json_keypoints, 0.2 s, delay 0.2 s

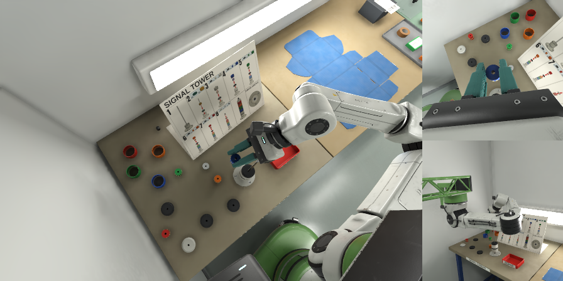R 651 -24 295, 30 64 -71, 91 -42 0, 26. Base. Camera 602 138 860, 22 -25 -94, -70 -72 2
{"arm": {"points": [615.6, -100.7, 380.5, 630.3, -14.4, 295.2, 672.1, -33.8, 295.3]}, "base": [0.0, 0.0, 0.000]}

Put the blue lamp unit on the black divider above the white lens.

{"arm": {"points": [571.6, -151.1, 393.4, 588.6, -65.8, 308.3, 625.2, -82.7, 308.2]}}
